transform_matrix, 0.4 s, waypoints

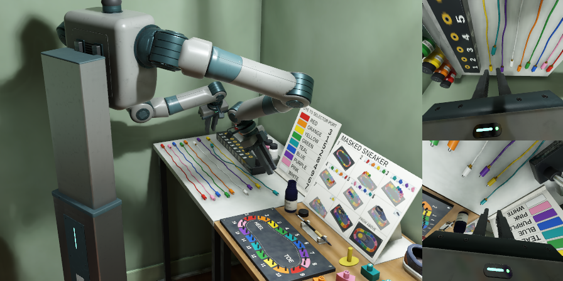R 504 -343 912, 23 -45 -86, 96 25 13, 24. L 687 134 904, 30 41 -86, -92 38 -13, 21. Base. Camera -1036 -1377 1813, 69 61 -39, 66 -75 -1
right matrix: -0.153 0.961 0.232 0.504 0.860 0.245 -0.447 -0.343 -0.486 0.131 -0.864 0.912; gripper: 0.024
left matrix: -0.274 -0.915 0.296 0.687 -0.828 0.381 0.412 0.134 -0.490 -0.133 -0.862 0.904; gripper: 0.021
base: 0.000 0.000 0.000

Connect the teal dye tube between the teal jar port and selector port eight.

right matrix: 0.098 0.994 -0.056 0.489 0.772 -0.111 -0.626 -0.368 -0.629 0.018 -0.778 0.870
left matrix: -0.476 -0.759 0.444 0.668 -0.608 0.649 0.458 0.113 -0.636 -0.051 -0.770 0.874
